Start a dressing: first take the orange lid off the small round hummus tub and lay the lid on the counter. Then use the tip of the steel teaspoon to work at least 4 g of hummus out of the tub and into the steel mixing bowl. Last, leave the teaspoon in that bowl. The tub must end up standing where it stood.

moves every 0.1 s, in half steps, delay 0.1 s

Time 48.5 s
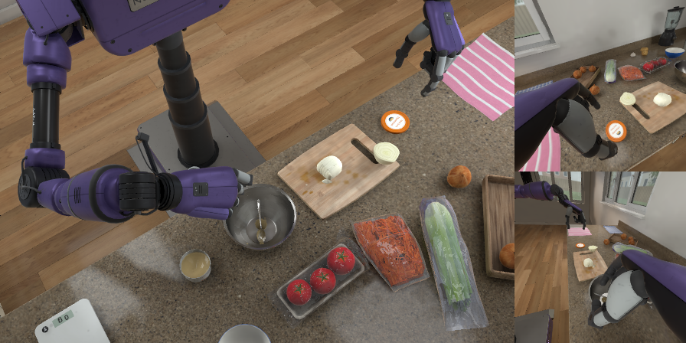C557 R461816443503588547600498498028t528544698i528620699m511576630r483570616l463568604e331816448 L615827544462591481454499589078t527490718i526347719m511424630r483430616l463431604e596775708

hold
hold
hold
hold
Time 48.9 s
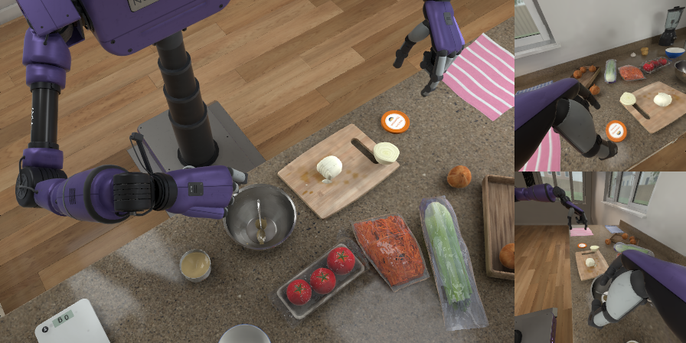C557 R458815444501587549600499500028t528544698i528620699m511576630r483570616l463568604e330815448 L615827544463591481453500588078t527490718i526347719m511424630r483430616l463431604e596775709

hold
hold
hold
hold
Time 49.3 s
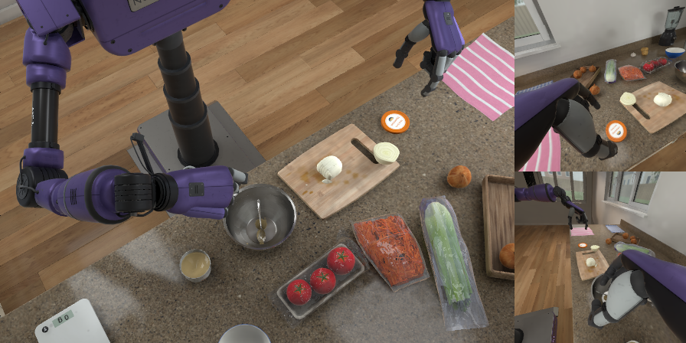C557 R458815444500587549600500500028t528544698i528620699m511576630r483570616l463568604e331814448 L615827544463591481453500588078t527490718i526347719m511424630r483430616l463431604e596775709

hold
hold
hold
hold
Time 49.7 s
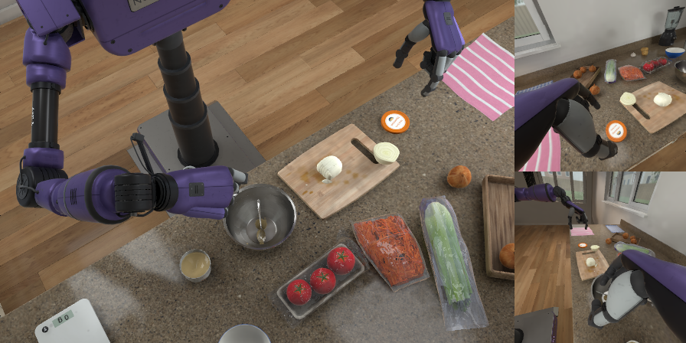C557 R458815444500587549600500500028t528544698i528620699m511576630r483570616l463568604e331814448 L615827544463591481453500588078t527490718i526347719m511424630r483430616l463431604e596775709

hold
hold
hold
hold
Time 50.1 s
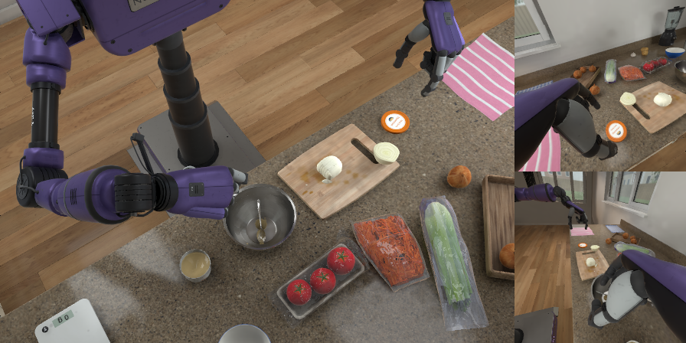C557 R458815444500587549600500500028t528544698i528620699m511576630r483570616l463568604e331814448 L615827544463591481453500588078t527490718i526347719m511424630r483430616l463431604e596775709

done
